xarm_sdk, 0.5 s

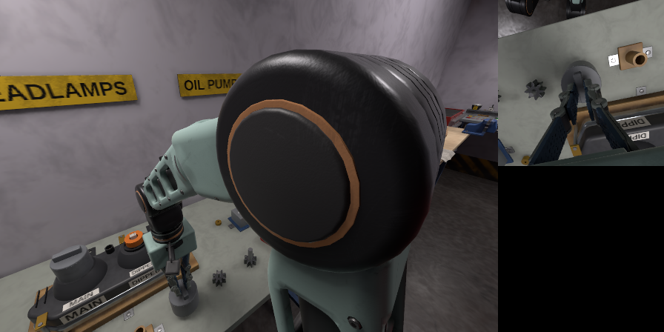R 359 190 97, 0 0 -100, -39 92 0, 13. Base. Camera 9 110 593, 86 -25 -44, -28 -96 0
arm.set_servo_cartesian([358.8, 190.4, 96.5, -179.9, 0.3, -157.0])
arm.set_gripper_position(79)
base.move(0.0, 0.0, 0.0)

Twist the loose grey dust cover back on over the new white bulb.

arm.set_servo_cartesian([362.4, 193.7, 205.3, -179.7, 0.0, -111.0])
arm.set_gripper_position(0)
base.move(-0.1, 0.1, 0.0)
